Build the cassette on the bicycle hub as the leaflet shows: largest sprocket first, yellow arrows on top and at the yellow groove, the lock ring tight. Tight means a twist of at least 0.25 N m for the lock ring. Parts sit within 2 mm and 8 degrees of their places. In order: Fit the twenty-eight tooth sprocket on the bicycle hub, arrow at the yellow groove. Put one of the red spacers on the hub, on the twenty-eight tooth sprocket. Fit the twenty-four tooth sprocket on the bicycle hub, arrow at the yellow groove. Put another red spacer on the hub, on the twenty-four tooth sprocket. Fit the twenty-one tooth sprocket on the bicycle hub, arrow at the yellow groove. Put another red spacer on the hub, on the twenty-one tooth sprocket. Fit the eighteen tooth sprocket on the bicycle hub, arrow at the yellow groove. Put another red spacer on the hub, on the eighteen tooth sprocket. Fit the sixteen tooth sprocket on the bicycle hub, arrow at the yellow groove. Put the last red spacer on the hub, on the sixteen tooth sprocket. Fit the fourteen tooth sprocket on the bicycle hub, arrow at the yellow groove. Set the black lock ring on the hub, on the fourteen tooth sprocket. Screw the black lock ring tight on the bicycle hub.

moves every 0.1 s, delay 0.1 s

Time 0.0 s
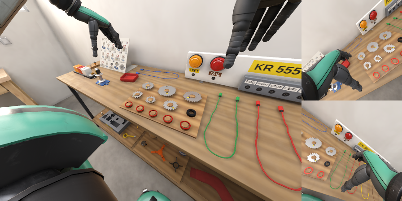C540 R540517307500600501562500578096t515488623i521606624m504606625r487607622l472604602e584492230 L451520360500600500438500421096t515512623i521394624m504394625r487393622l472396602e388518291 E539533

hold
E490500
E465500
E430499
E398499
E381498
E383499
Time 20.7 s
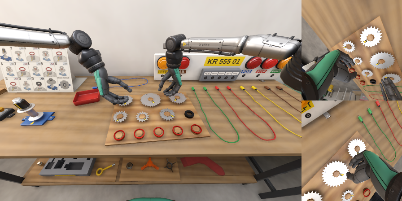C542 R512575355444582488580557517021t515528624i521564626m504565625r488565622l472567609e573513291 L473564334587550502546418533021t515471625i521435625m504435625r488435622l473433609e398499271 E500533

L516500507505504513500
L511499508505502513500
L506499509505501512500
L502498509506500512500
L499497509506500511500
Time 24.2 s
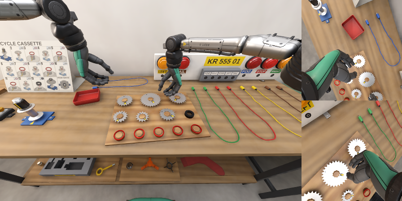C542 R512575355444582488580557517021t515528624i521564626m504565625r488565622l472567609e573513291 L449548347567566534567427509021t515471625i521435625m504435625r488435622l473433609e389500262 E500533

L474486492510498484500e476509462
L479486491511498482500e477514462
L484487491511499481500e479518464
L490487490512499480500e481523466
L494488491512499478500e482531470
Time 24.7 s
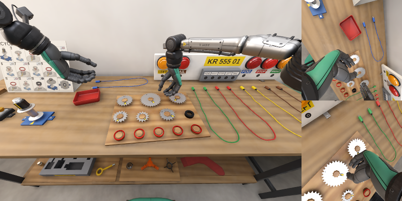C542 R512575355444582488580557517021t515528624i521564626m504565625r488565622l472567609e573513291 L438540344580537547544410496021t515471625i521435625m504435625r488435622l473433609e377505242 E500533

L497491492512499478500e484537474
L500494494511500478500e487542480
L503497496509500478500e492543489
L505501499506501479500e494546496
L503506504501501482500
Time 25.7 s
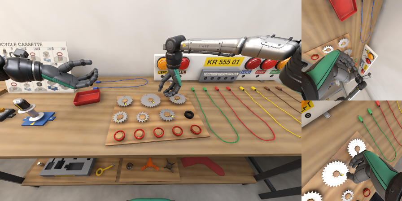C541 R512575356444582488580557517021t515528624i521564626m504565625r488565622l472567609e573513291 L439539344584478549487403480021t515471625i521435625m504435625r488435622l473433609e370527233 E500533

L537546525479512494500
L555546524478516496500
L567541518480519500500
L563528510486517506500
L549515503492514512500
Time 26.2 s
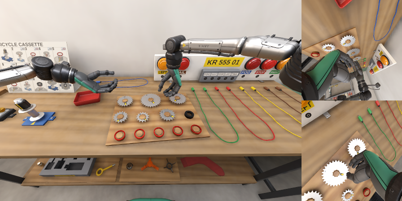C541 R512575356444582488580557517021t515528624i521564626m504565625r488565622l472567609e573513291 L457556352592487537482402509021t515471625i521435625m504435625r488435622l473433609e377528257 E500533

L546513498493513515500
L542511498494512517500
L537510499495511519500
L531508500496510520500
L525506500498508521500
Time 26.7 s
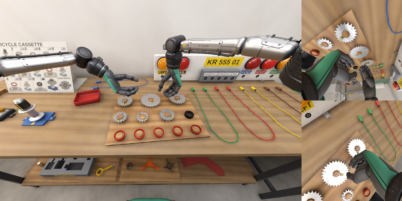C541 R512575356444582488580557517021t515528624i521564626m504565625r488565622l472567609e573513291 L480564352598515515511403523021t515471625i521435625m504435625r488435622l473433609e394519277 E500533

L518503501499506522500
L511500502501505522500
L506498503502503522500
L502497504502502521500e505531511
L497495508503500519500
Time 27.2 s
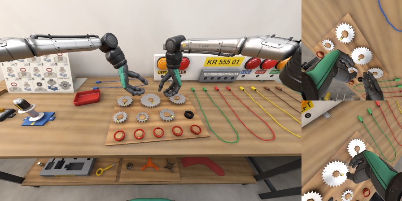C541 R512575356444582488580557517021t515528624i521564626m504565625r488565622l472567609e573513291 L488567352586550503548415520021t515471625i521435625m504435625r488435622l473433609e409516287 E500533

L497491508502500519500
Re500500500 L497492509499499520500e531497513
L498486512498499519500e537476509
L500482512498500519500e542462508
Re499502501 L499491510496499521500e546470510
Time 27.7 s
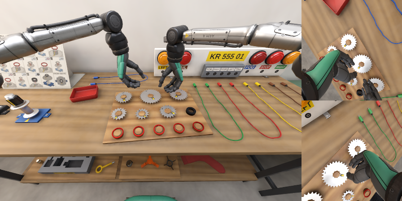C543 R512570354444582488580557517021t515528624i521564626m504565625r488565622l472567609e573509288 L484559351573567512565426514021t515471625i521435625m504435625r488435622l473433609e409518286 E500533

L502487513495499520500e549468511
L504496514491498518500e551475513
L507492515491499517500e552473513
Le552477514
Le552476514
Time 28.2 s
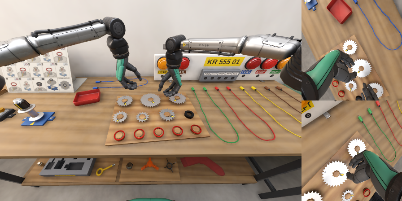C542 R512575356444582488580557517021t515528624i521564626m504565625r488565622l472567609e573513291 L480561355566573519572432510021t515471625i521435625m504435625r488435622l473433609e409518287 E500533

Le552476514
Le552476514
L510494513489499515500e552476514
R500500500 Le552476514
Le552476514
Le500497499
Le500497499
L500500500500500500500
L496497494500501501500
L490494486499502502500e489488491
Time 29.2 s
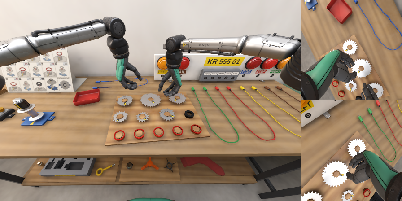C542 R512575356444582488580557517021t515528624i521564626m504565625r488565622l472567609e573513291 L480561355566573519572432510021t515471625i521435625m504435625r488435622l473433609e409518287 E500533

Re500499500 L484489475499502503500e482479483
L479485467499503503500e477472476
L474483461498504504500e477468471
L472481459498505505500e476474469
L471482457498505505500
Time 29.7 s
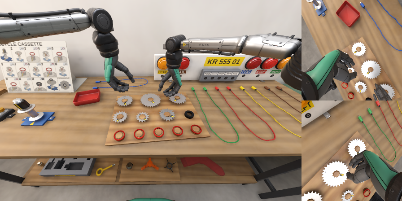C542 R512575356444582488580557517021t515528624i521564626m504565625r488565622l472567609e573512291 L472556342563576515576435508021t515471625i521435625m504435625r488435622l473433609e400508278 E500533

L471481457498506505500
L471482457498506506500
L471481457498505506500
L471481457498505506500e478505472
L471481457498505506500e479504469
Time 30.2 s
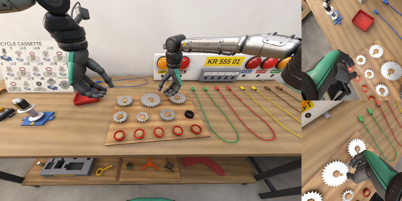C542 R512575356444582488580557517021t515528624i521564626m504565625r488565622l472567609e573512291 L457547320557582508582443503021t515471625i521435625m504435625r488435622l473433609e387504262 E500533

L471481457498505506500e482498465
L471481457498505505500e485495461
L472481457498505505500e486498461
L472481457498505506500e487503463
L475483462499505506500e489506468
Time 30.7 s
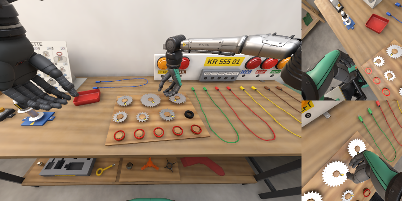C542 R512575356444582488580557517021t515528624i521564626m504565625r488565622l472567609e573512291 L442538298550586502586450497021t515471625i521435625m504435625r488435622l473433609e378505244 E500533

L480487470499504504500e492506474
L483489475499503504500e496500474
L485489477498503504500e500491469
L485489477499503504500e503488463
L484489476499503503500e505488458
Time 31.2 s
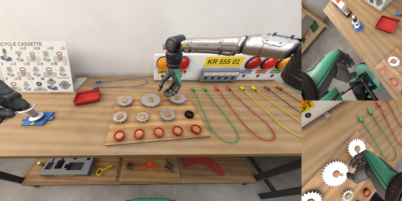C542 R512575356444582488580557517021t515528624i521564626m504565625r488565622l472567609e573512291 L432531282544590498589456492021t515471625i521435625m504435625r488435622l473433609e374506228 E500533

L483489475499503503500e507490456
L484489476499502503500e509492458
L487491479500502503500e510494464
L492495488e507496477
hold
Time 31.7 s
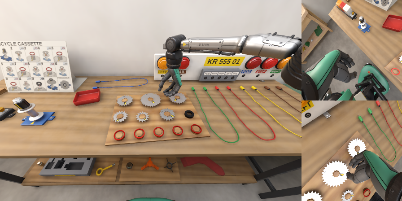C542 R512575356444582488580557517021t515528624i521564626m504565625r488565622l472567609e573512291 L424526270540592495591460488021t515471625i521435625m504435625r488435622l473433609e378502208 E500533

L500500500
hold
L500501501
L497508504500500499500e501501498
L494518508499500498500e501501494
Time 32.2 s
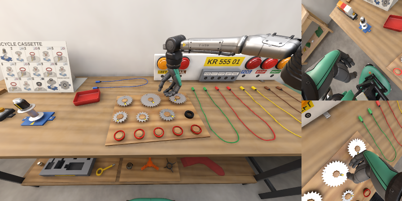C542 R512575356444582488580557517021t515528624i521564626m504565625r488565622l472567609e573512291 L423526269539592495591461487021t515471625i521435625m504435625r488435622l473433609e378501206 E500533

L491526513499500497500e504499490
L490531515499500497500e506495488
L489533516500500497500e506494491
L489532516500500497500e501499497
L489532516500500497500
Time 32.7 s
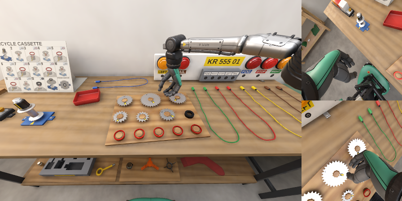C542 R512575356444582488580557517021t515528624i521564626m504565625r488565622l472567609e573512291 L419539276543590494589456488021t515471625i521435625m504435625r488435622l473433609e380500202 E500533

L489533516500500497500
L489533517500500497500
L490533516500500497500
L490532516500500497500e492510511
L490531515500500497500e491513511
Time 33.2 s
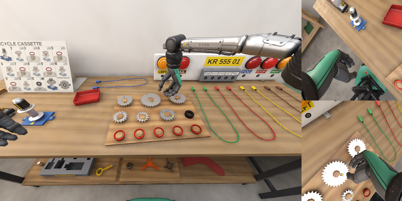C542 R512575356444582488580557517021t515528624i521564626m504565625r488565622l472567609e573512291 L413555284549587493586451488021t515471625i521435625m504435625r488435622l473433609e378503206 E500533

L491527513500500497500e493511510
L492521511e495507508
L496512506501499499500
L499504502
hold
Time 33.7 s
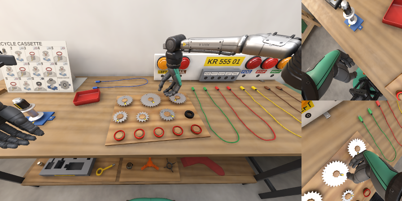C542 R512575356444582488580557517021t515528624i521564626m504565625r488565622l472567609e573512291 L409568290553585492584447488021t515471625i521435625m504435625r488435622l473433609e375508210 E500533

hold
hold
hold
L501500500
L502500499
hold
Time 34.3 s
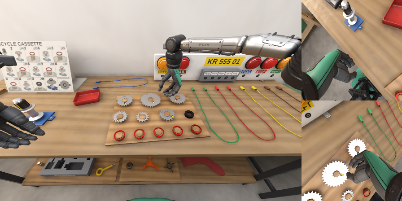C542 R512575356444582488580557517021t515528624i521564626m504565625r488565622l472567609e573512291 L409568290552585493584447488021t515471625i521435625m504435625r488435622l473433609e375508210 E500533

hold
hold
L509500508500499500500
L517500515500497500500
L519501517500496499500
L516500514500497499500
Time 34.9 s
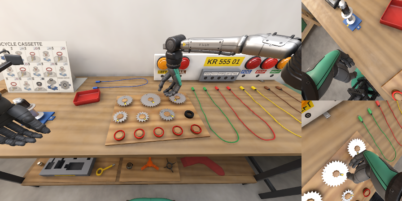C542 R512575356444582488580557517021t515528624i521564626m504565625r488565622l472567609e573512291 L413568293553585494584447490021t515471625i521435625m504435625r488435622l473433609e373511216 E500533

L515500512500498500500
L514500511500497500500
L512501512500496499500e497561535
L518501517501496498500e507566544
L529499525501496499500e515551555
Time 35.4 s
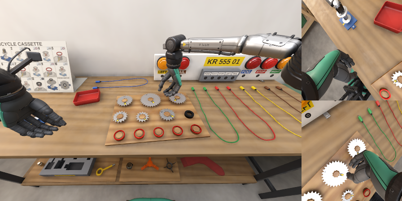C542 R512575356444582488580557517021t515528624i521564626m504565625r488565622l472567609e573512291 L420569299554584496584446496021t515471625i521435625m504435625r488435622l473433609e369532231 E500533

L537501529500494500500e519527557
L543501535500493500500e522507556
L547501538501492499500e527500555
L550501540501492498500e530494553
L550503541501491498500e532486549
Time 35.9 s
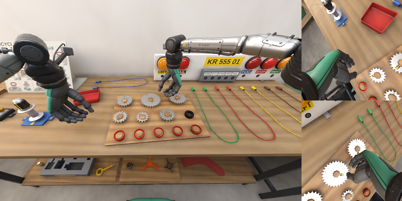C542 R512575356444582488580557517021t515528624i521564626m504565625r488565622l472567609e573512291 L439570315555584502583445504021t515471625i521435625m504435625r488435622l473433609e379546259 E500533

L550505542500491498500e533478544
L551506542501491498500e535473539
L550509541501493498500e540477536
L548510541501495498500e544488533
L544511537e544497528
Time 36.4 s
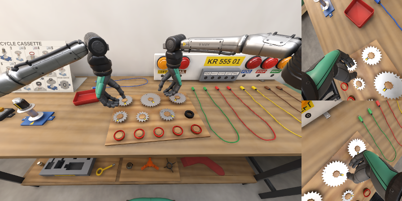C542 R512575355444582488580557517021t515528624i521564626m504565625r488565622l472567609e573512291 L464572337555583510581444516021t515471625i521435625m504435625r488435622l473433609e397536281 E500533

L539512533e542501523
R498503507 L532509527
R496508514 L524507520
R496508512 L514504512
R497503506501500500500
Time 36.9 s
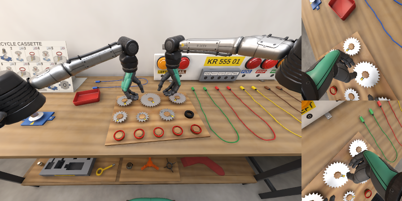C542 R511577358444582487580557517021t515528624i521564626m504565625r488565622l472567609e570514292 L482577352555582512581443517021t515471625i521435625m504435625r488435622l473433609e417534292 E500533

R499499501
R500499499
hold
hold
hold
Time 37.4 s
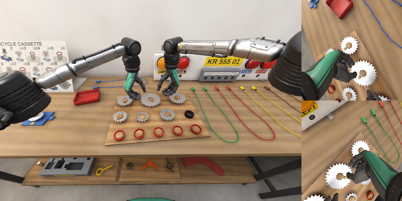C542 R511578360444582488580557518021t515528624i521564626m504565625r488565622l472567609e569515293 L483578354556582512580443517021t515471625i521435625m504435625r488435622l473433609e419535293 E500533

R498507500 L498507502
R497514500 L497514503
R497520500 L496519503
R497520500 L497519502
R498518499 L498517501
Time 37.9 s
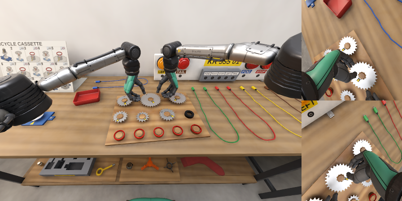C542 R510582360444582488580557518021t515528624i521564626m504565625r488565622l472567609e568517293 L482582355556582512580443517021t515471625i521435625m504435625r488435622l473433609e418537293 E500533

R500514499499500500500 L500513500
R501510499 L500509500500499500500
R500506500 L500506500
R500505500 L500506500
R500505500 L500505500
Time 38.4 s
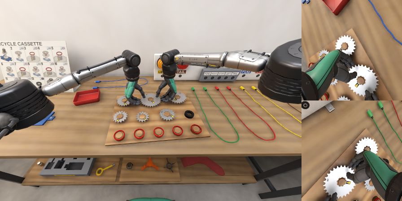C542 R510589360444582487580557517021t515528624i521564626m504564625r488565622l472567609e568520294 L482589355556582512580443518021t515471625i521435625m504435625r488435622l473433609e418540292 E500533

R500505499i500501500m500502500
R499505499 L500501500
Rm500504501
Ri500503500m500505502
Rm500506502
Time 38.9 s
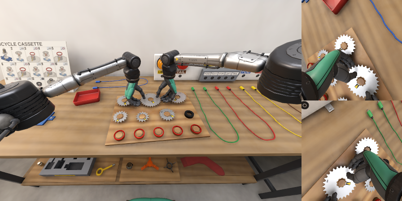C542 R510589360445582488580557517019t515528624i521563625m504561624r488565622l472567609e568520295 L482590355556582513580443518021t515471625i521435625m504436625r488435622l473433609e418541293 E500533

Ri500504501m500507503 L500501501m500499501
L500502501
Rm500507503 L500503500
Rm500507502 L500504501
Rm499507502
Rm499507502 Lm499497501
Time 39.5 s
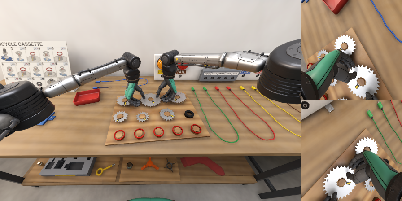C541 R510589360445582488580557517020t515528624i521564625m504563625r488565622l472567609e567520295 L482590355556582513580443518020t515471625i521435625m504437625r488435622l473433609e418541293 E500533

Ri500503501m499507502 L501503501
Rm499508502 Lm499496501
Ri501503501
R499504500m500508502 L501502500m500495501
R499502501
R498502501i500503500 L503502500m500494502
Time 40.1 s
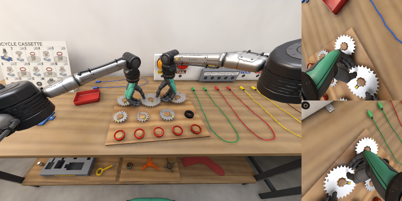C541 R510589360445582488580557517021t515528624i521565626m504564625r488565622l472567609e567520295 L482590355556582513580443518020t515471625i521436625m504437625r488435622l473433609e418541293 E500533

R496503500i500503500m500507501 L505502501
R494503500 L507502501
R493503499i500501500 L508503502
R492504499i500499500m500503501 L508503502
R493504499i500498500m500502501 L507503502i500501500
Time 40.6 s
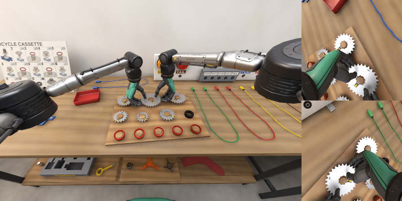C541 R508589360445582488581557517025t515528624i521568626m504569626r488565622l472567609e566520295 L484590355555582512580443518022t515471625i521434626m504434626r488435622l473433609e420541293 E500533

R494503499i500497500m500501501 L505502502
R496501499m500500501 L503500501i500502500
R497499499500500502500i500497499m500500501 L502498501500500498500m500498501
R498496500500500503500m500499501 L502495501501500497500m500499500
R499492500499500504500i499497499 L502492500501500496500
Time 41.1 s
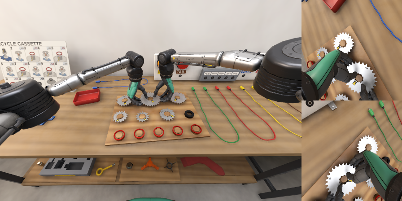C542 R506588359444582488580557517023t515528624i521565626m504568626r488565622l472567609e565520295 L485589355556582512580442518023t515471625i521435626m504432627r487434622l473433609e421540293 E500533

R499488499499500505500m500498499 L502489499501500496500i500501499m500502499e494495498
R499491499m500498499 L501492499501500497500m500502499
Rm500498499 Lm500502499
Li500501500
Lm500501500
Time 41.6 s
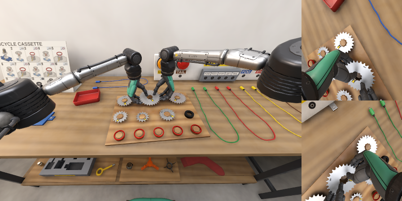C542 R506585359440579487577561517021t515528624i520564625m504566626r488565622l472567609e567519294 L486586356560579514577439517021t515471625i521435625m504434625r488434622l473433609e419539293 E500533

L500499500
Ri501500500
R500498499500500501500t500503500i501498500m500496499l500497500 L500498499t500496500i500500501m500502500r500503500l500503500
R500491497499500503500t500505500i500501500m500494499l500495500 L499492497500500497500t500494500i500499500m500505500r500505500l500505500
R501483494499500505500t500505500l500495500 L499483493501500494500m500505500r500506500l500505500
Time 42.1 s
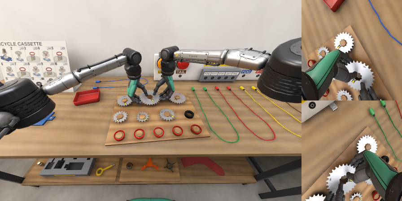C542 R506585359439578487577562517019t515530624i521563625m504564625r488565622l472566609e567519294 L486586355560579513577438517019t515470625i521435626m504436625r487435622l472434609e419539293 E500533

R501475489499500506500t500505500m500499500l500495500 L498475488502500494500t500495500m500505500r500506500l500505500
R502473485499500505500t500504500m500501500l500495500 L498473485501500495500t500495500m500505500r500506500l500505500
R501481489t500504500i500501500l500495500 L499481489t500495500m500505500r500506500l500505500
Rt500504500m500501500l500495500 L500493495500500499500t500495500m500505500r500506499l500505500
R500500500t500504500l500494500 Lt500494500m500501500r500506499l500505500
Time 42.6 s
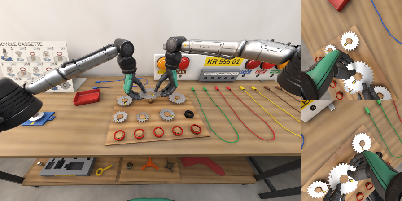C541 R506574355434574486572568516013t515536624i521566625m504562625r488565622l472558609e574516292 L486576351566573515571432516008t515462625i521434625m504443626r487444622l472442609e413538291 E500533

R500500500500500501500t500504500i501500500 Lt500496499i500502500m500501499r500499500l501500500
Rt500504500 Lt500492497i500504499m500502498l500498500
R500499499t500501500i500499500m500499500r500499500l500505500 L500499499t501489495i500507498m500504498
Rt500504498i499497499m500498499l500509500 Lr500500499
Rt500507497i499495499m500497499r500498499 Li499507499m501506498r501504498l500501500
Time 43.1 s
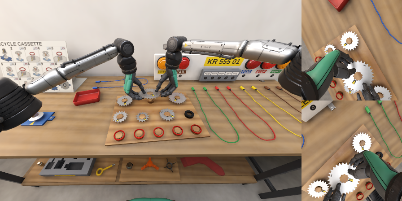C542 R506574354433573486571568516009t516541624i521567626m504563625r488565622l472555609e575516291 L486576351567573515571432516003t516458624i521436625m504444625r487444622l472442609e412538290 E500533

Rt501509496i500494498 Lt500492497
Ri500494499m500497499l500501500 Lr500503499
Rt500502499i500497499m500499499 Lt500491497i500505499r500501500
Rt500498501i499500500m500501500r500501501l500499500
Rt500497501i500501500r500502501l500501500
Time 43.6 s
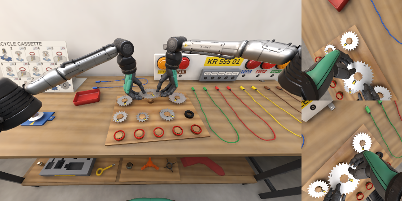C542 R506574354433573486571568516003t516546622i521566625m504562625r488563621l472561609e575516291 L486576351567573515571432516003t516459624i521437625m504445626r487445622l472444609e412538290 E500533

Rt500497501i500501500m500501500
R499499500m500501500r500499500
Rr500498500
R498499499t500499500
R497499499
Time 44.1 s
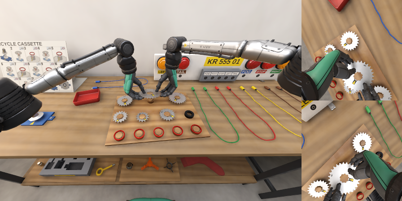C542 R506574354433573486571568516009t516543623i521569626m504564625r488563622l472562609e575516291 L486576351567573515571432516003t516459624i521437625m504445626r488446622l472444609e412538290 E500533

R496499499r500499500
R496499499i500497499
hold
hold
Ri500496499m500498500
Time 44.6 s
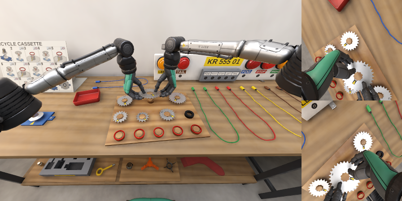C542 R504574354433573486571568516009t516542623i521569625m504564625r488562622l472562609e574516292 L486576351567573515571432516003t516459624i521437625m504445626r488445622l472444609e412538290 E500533

Rm500497500
hold
Rt499500501i500501500m500495500r500495500l501494500
Rm500495500
Rm501500499r500494500l501494500
Rt500499500m501499499r500500499l500503500
Rt501503499i500497500m501498499l500505500 Lt499492497r500501499
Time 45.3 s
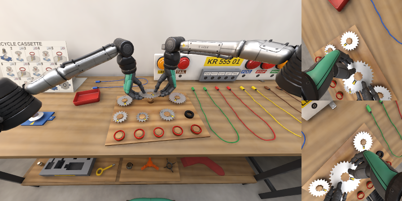C542 R504574354433573486571568516009t515542624i521571625m504561626r487558622l473556609e574516292 L486576351567573515571432516003t516459624i521437625m504445626r488446622l472444609e412538290 E500533

Rt501507497i500495499m500496499
Rt501508496i500494499m500495498
Rt501507497i500494499r500499500
Rt500504499i500496500
Rt499501500i500497500m500496499l500499500
